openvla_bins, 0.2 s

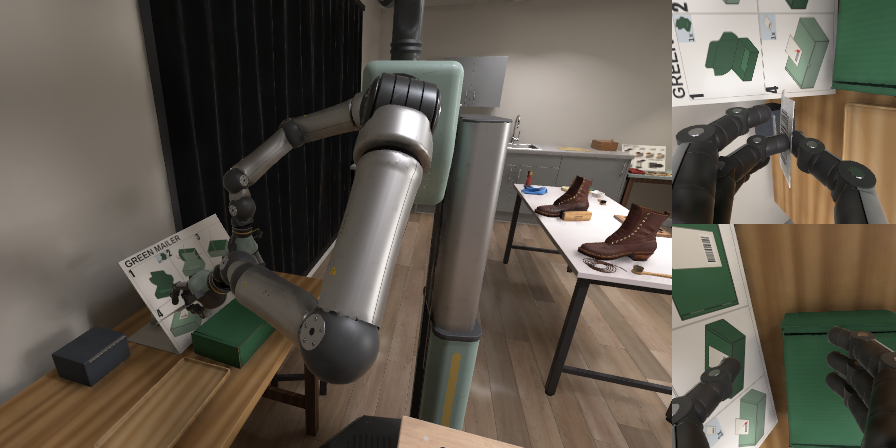R -304 165 1105, -11 92 38, 93 23 -29, 76, tips 0 -48 145, 23 46 147, 0 46 146, -23 46 147. L -365 196 848, -69 44 57, 53 85 -1, 0, tips 0 10 145, 23 -20 147, 0 -2 141, -23 -20 147. Base. Camera 688, 1 -93 -36

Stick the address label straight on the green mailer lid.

128 128 128 128 128 128 153 128 128 128 128 128 128 128 128 128 128 128 128 153 126 152 128 128 131 0 128 139 134 128 128 128 128 128 128 128 128 128 128 128 128
